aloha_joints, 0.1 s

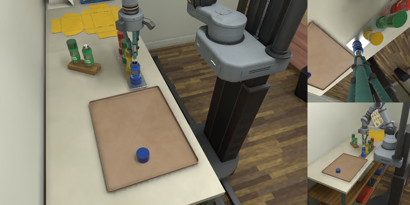R joints 73 -72 23 126 -10 36 -10, 401 -156 166, 0 -1 -100, 1 -100 1, 12. Torso joints 815. Base. Camera 588 718 766, -21 -67 -71, -95 31 0
[1.272, -1.259, 0.402, 2.198, -0.175, 0.630, -0.169, 0.10, 0.815, 0.000, 0.000, 0.000]

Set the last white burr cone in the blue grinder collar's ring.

[1.272, -1.261, 0.407, 2.199, -0.172, 0.622, -0.166, 0.00, 0.814, 0.000, 0.000, 0.000]
